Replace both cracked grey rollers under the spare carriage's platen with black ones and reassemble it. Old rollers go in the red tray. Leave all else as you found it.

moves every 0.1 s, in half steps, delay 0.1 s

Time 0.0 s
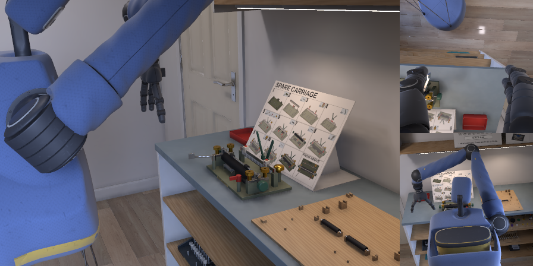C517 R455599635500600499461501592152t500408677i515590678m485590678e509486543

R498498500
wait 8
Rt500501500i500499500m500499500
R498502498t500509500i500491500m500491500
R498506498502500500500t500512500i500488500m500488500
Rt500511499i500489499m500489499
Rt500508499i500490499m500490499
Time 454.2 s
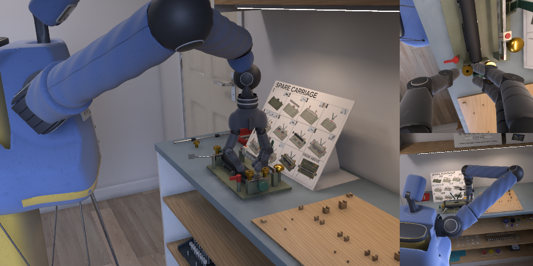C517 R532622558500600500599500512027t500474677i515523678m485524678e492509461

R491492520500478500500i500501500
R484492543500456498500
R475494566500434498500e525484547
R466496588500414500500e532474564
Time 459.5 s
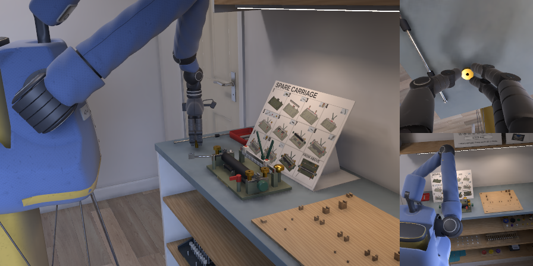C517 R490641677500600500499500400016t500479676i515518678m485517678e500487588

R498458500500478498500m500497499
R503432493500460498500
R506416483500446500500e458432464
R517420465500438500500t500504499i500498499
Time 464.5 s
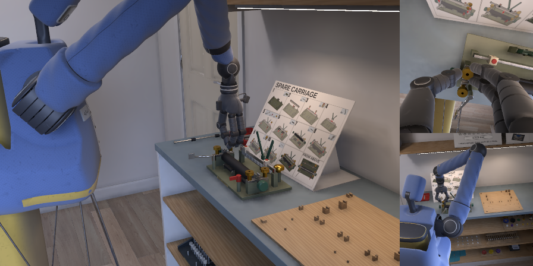C517 R522625622500600500542500409014t500480676i515516678m485516678e504481529

R500498502500604500500
R500498502498602500500e516526488
R502498500500604500500
R502498500500604500500e516528488
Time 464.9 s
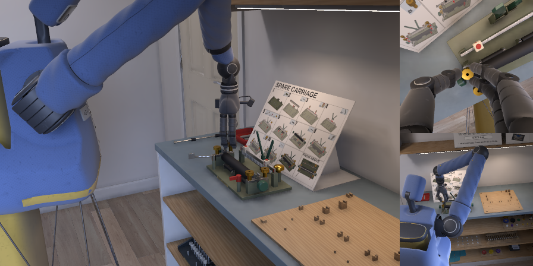C517 R522626622500600500470500405014t500480676i515516678m485516678e507487526

R502498500500604500500
R500498500500602502500e514526488
R500498498500602502500
R500498498500604500500
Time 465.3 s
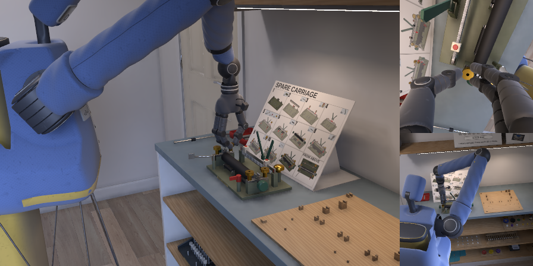C517 R523626622500600501409500459014t500481676i515517678m485517678e511493522

R500498498498604500500e515526490
R500498498498604500500
R498498498500602500500m500492497e511522490
R498498498500598500500
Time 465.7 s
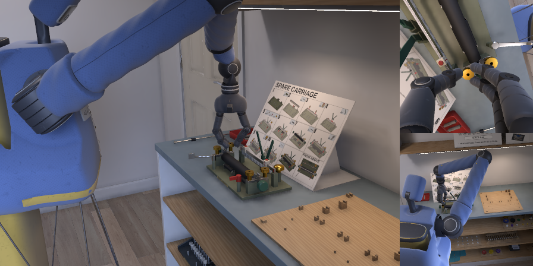C517 R523626621500600500405500531014t500481676i515517678m485518679e514498520

R498498498500598500500
R498498498500596500500e503508495
R496498499500594500500e500500498
R496498501500594500500t500505498i500493498m500491497
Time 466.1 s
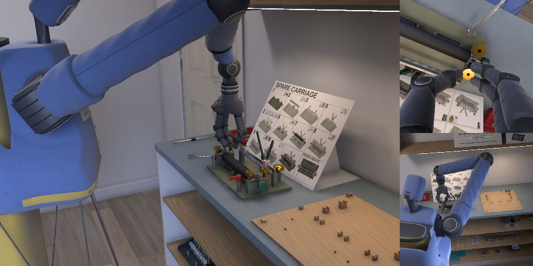C517 R523626621500600500447500585014t500482676i515518678m485518678e514500519

R496498501500596502500e509522493
R496498501500598502500
R496498501500600500500e509520495
R498498500498600500500i500495498m500492497
